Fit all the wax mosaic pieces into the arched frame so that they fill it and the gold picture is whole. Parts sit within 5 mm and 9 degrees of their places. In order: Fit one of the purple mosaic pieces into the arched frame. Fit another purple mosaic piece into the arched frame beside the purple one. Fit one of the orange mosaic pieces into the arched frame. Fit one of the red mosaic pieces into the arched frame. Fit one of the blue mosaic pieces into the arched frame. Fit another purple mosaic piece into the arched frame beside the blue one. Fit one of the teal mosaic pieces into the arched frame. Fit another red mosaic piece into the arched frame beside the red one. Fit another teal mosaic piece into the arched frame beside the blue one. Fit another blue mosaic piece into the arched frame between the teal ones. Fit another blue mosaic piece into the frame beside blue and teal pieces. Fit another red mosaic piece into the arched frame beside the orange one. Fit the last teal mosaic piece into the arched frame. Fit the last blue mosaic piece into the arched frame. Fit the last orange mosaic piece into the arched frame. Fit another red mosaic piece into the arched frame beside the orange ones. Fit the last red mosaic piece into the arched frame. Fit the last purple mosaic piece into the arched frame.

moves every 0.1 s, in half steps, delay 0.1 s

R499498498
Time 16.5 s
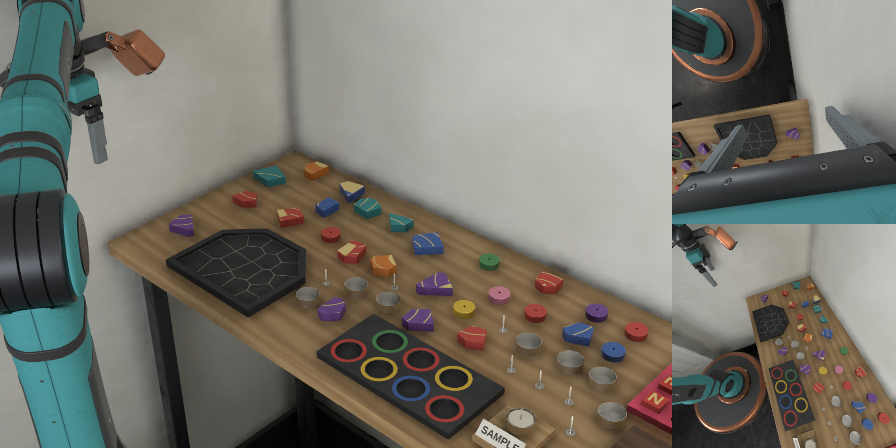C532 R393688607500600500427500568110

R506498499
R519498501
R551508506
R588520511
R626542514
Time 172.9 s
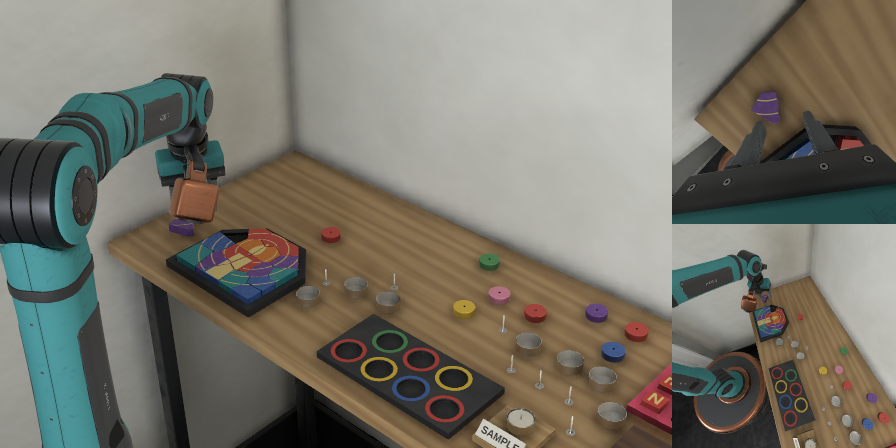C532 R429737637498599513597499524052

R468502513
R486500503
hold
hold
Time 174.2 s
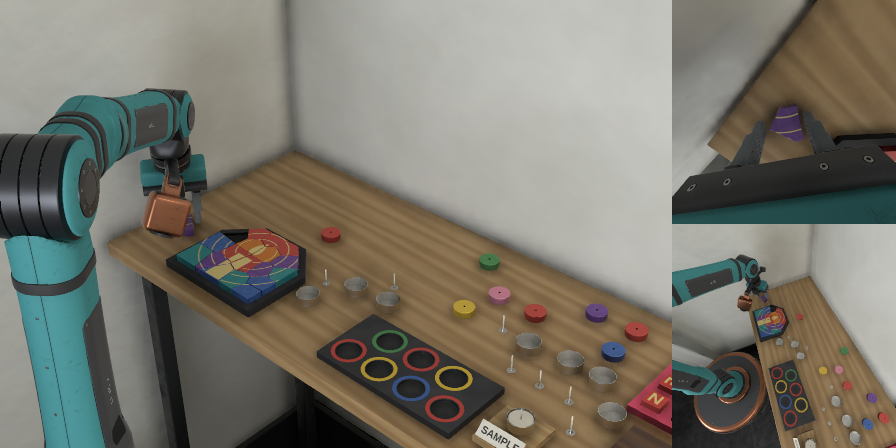C532 R423744640498599514599500515052

R501496497500500500479
hold
hold
R499498498
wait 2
R501476497
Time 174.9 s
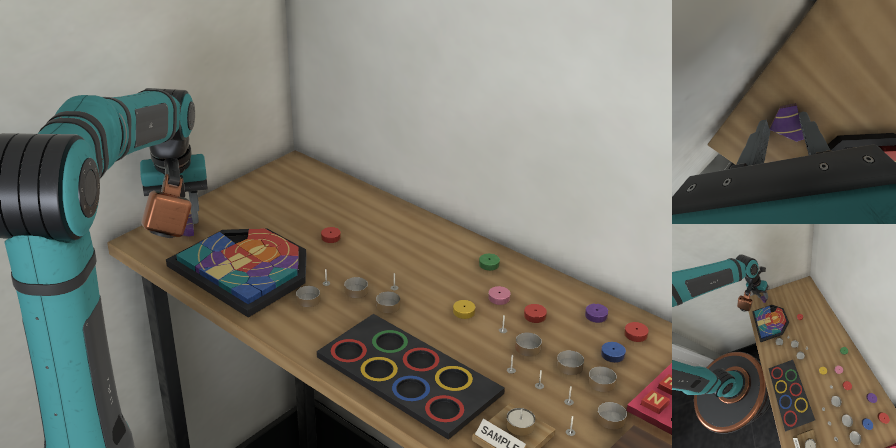C532 R423744640498599514599500515042

R503456496500498500500
R511438492500496500500
R522436486500488500500
R536452478500468500500
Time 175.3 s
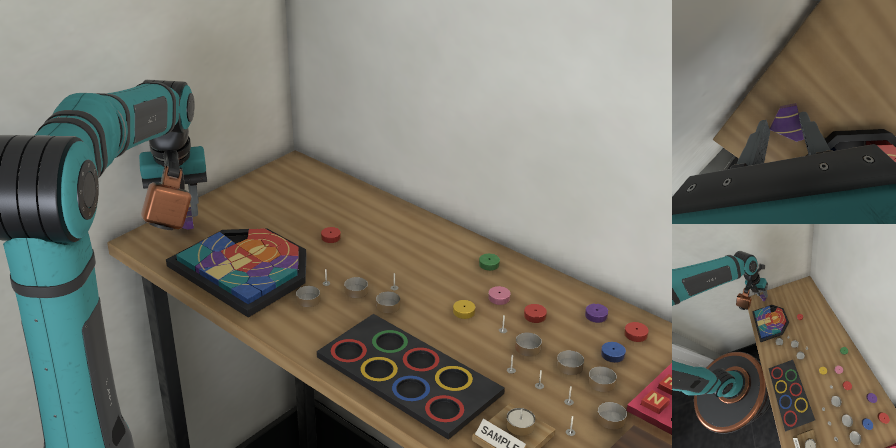C532 R423739640498599514599500516042

R547472473502444499500
R548490472500424500500
R545498473500412500500
R539498479500406500500
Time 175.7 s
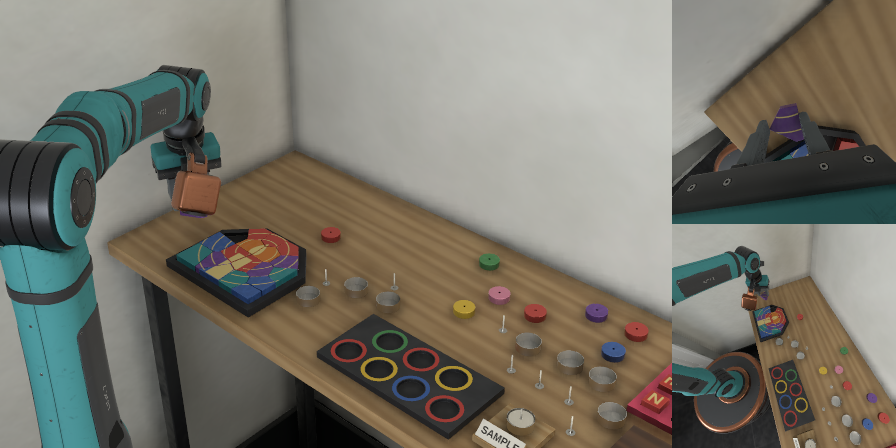C532 R430734636494599513591500541042

R532498480502404499500
R529498482502404499500
R527498483501404497500
R525498484499402498500
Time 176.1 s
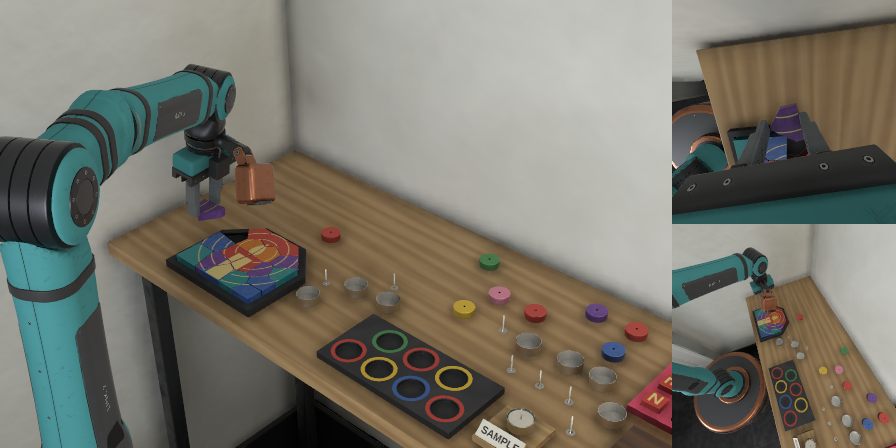C532 R436734633488599508557500582042

R524496485499402498500
R522496486500402500500
R520496487500404500500
R518498488500404500500
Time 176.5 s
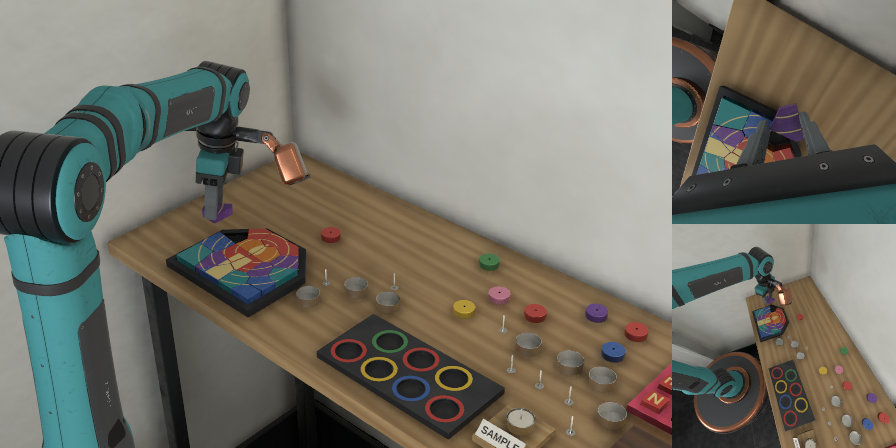C532 R440734631486599500504500600042

R518498488500406500500
R517498489502404499500
R517498489502404499500
R517498489500404500500
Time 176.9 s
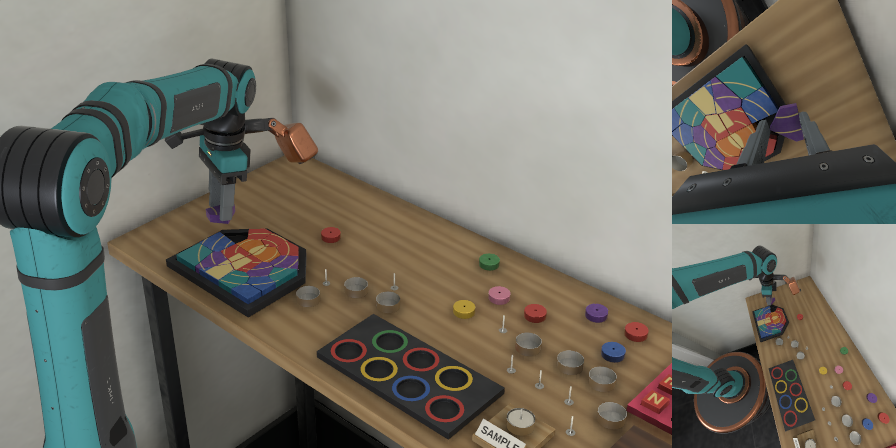C532 R443734629488599493451500587042

R517498489500404500500
R517498489500404500500
R515498490500404500500
R515496490500404500500
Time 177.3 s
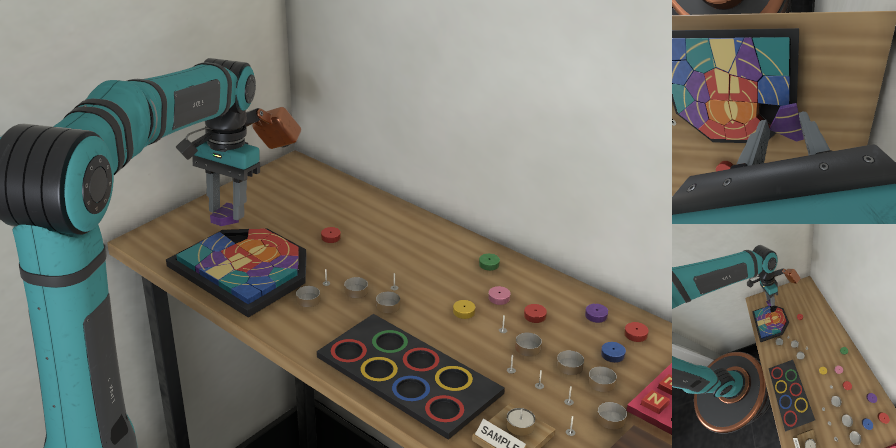C532 R446734628494599488412500548042

R515496490500404500500
R515496490500404500500
R513498491500404500500
R513500491500408500500
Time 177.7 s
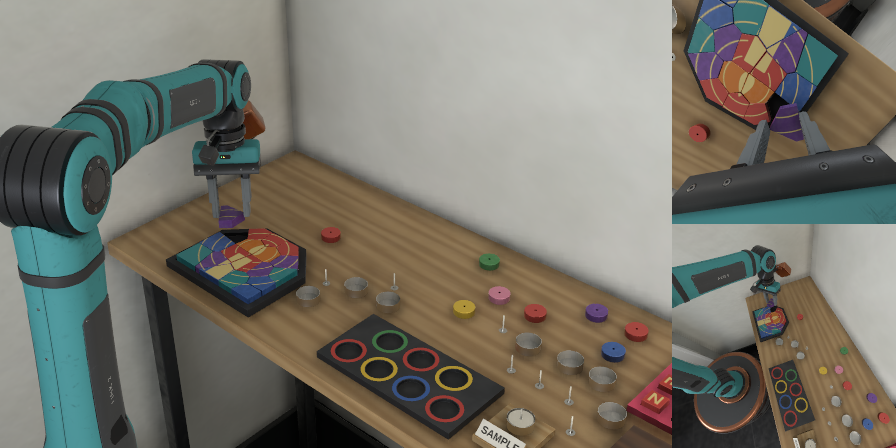C532 R449734627501599486400500494042

R511502492500416500500
R510512493500438500500
R506520494500458500500
R503520496500478500500
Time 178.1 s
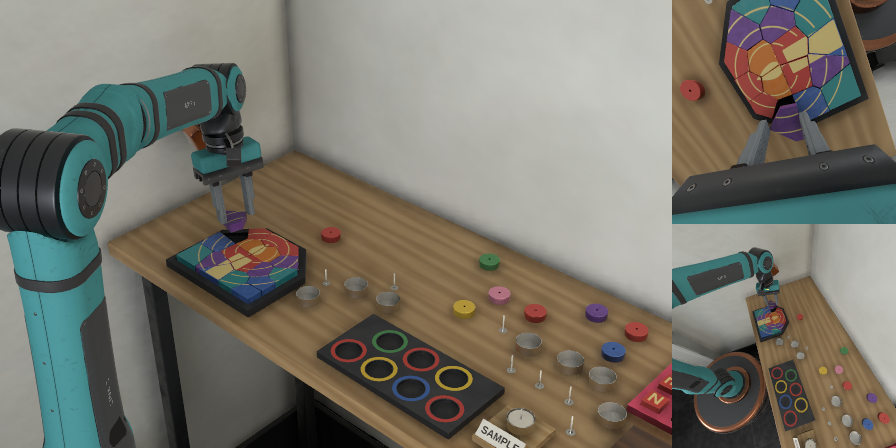C532 R451734626508599488415500447042

R501510497
hold
hold
hold
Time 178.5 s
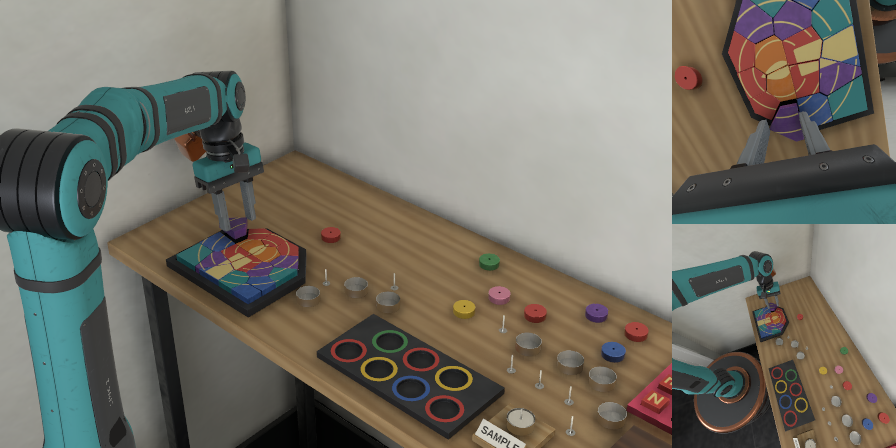C532 R451737625509599489421500439042

hold
R499508498
R499516498500498500500
R501518493
R501510490
R503504489
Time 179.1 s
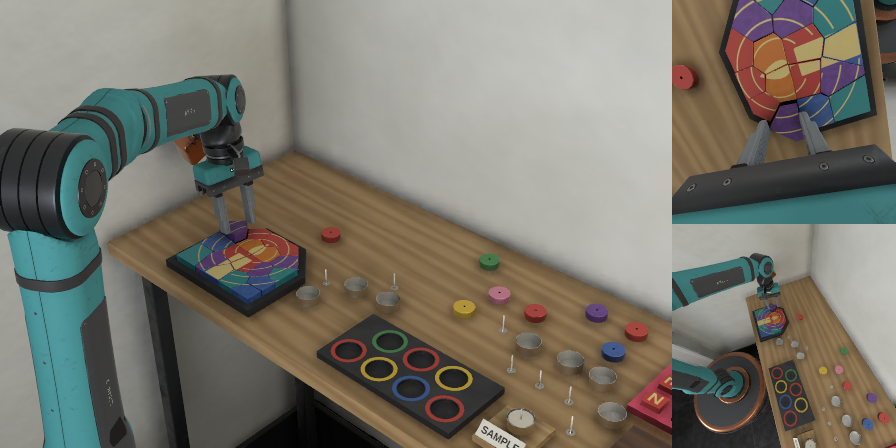C532 R451739625509599489421500439042

hold
R502504495
R501506497
hold
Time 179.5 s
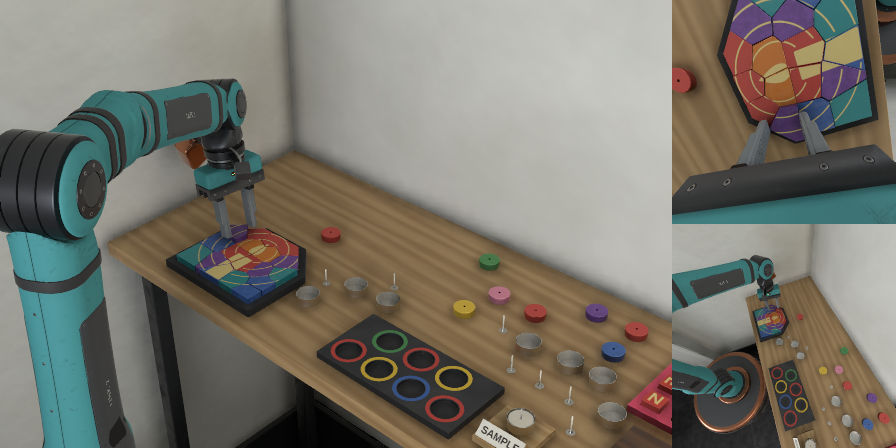C532 R451740624509599489421500438042

R499502498500500500510
R499498498500500500505
hold
hold
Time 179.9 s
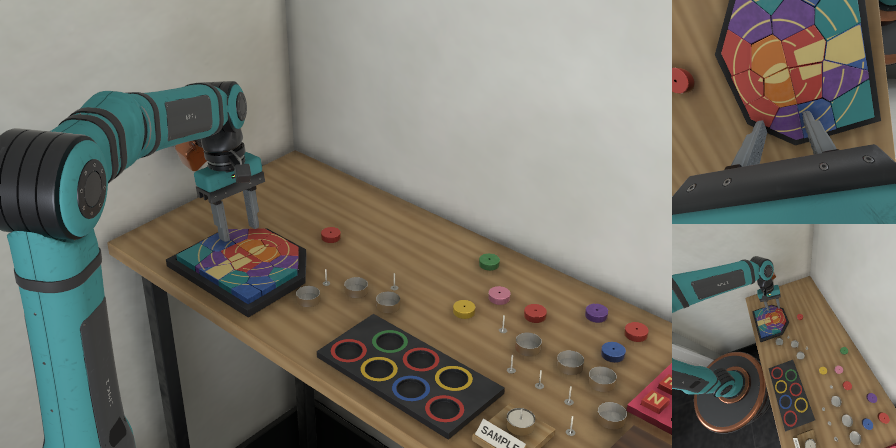C532 R451741624509599489421500439047

R501498497
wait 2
R499476498
R500452496501500502540
R500418491503500501540
R502398483505500504540
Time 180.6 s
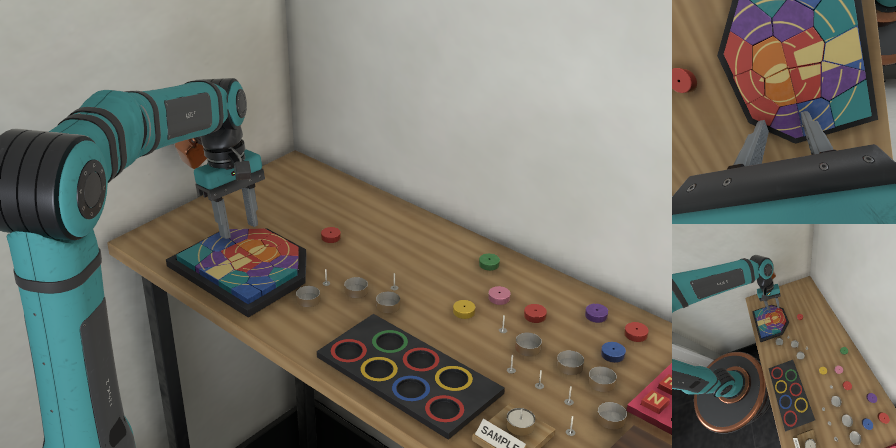C532 R451739624509599489421500438049

R507386471508500507539
R509386459512500509500
R511400453515500510500
R510420451514500509500
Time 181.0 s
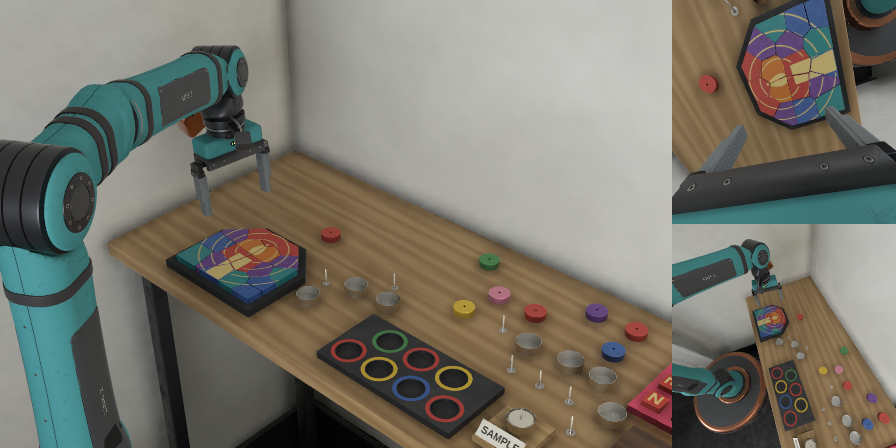C532 R452722621505600493421500439110

R508446464509500509500
R506466474
R502484487502500504500
hold
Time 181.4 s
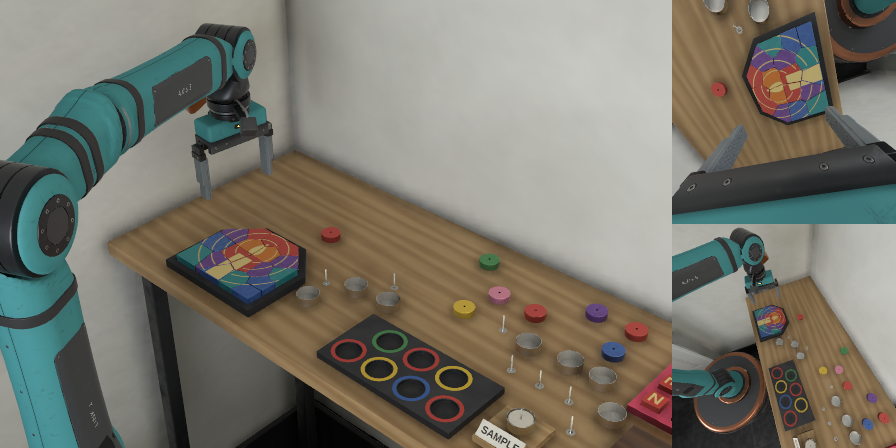C532 R454711614500600500421500438110

hold
hold
hold
hold
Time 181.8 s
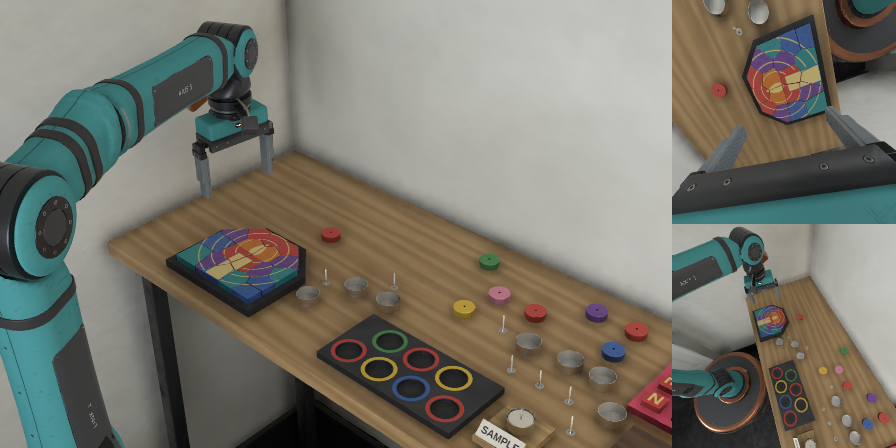C532 R454710614500600500421500439110

hold
hold
hold
hold
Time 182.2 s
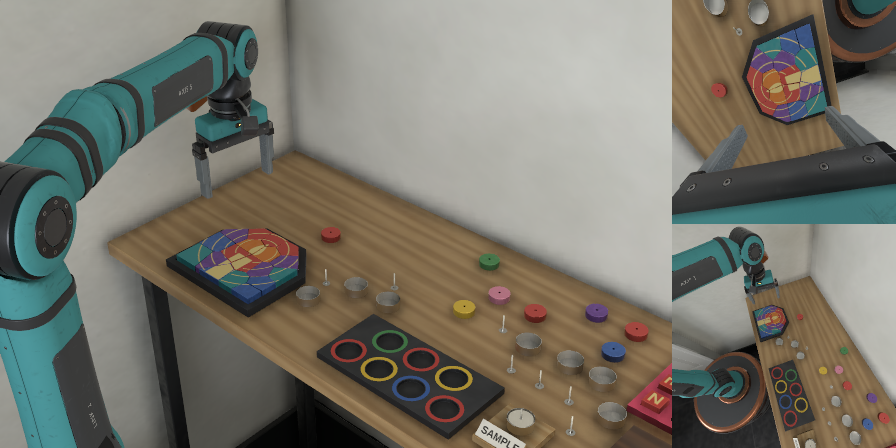C532 R454710614500600500421500439110

hold
hold
hold
hold
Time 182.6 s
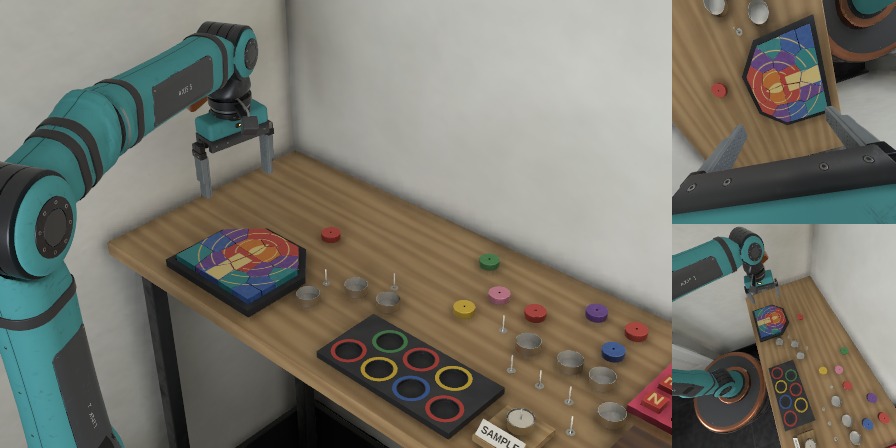C532 R454710614500600500421500439110

done
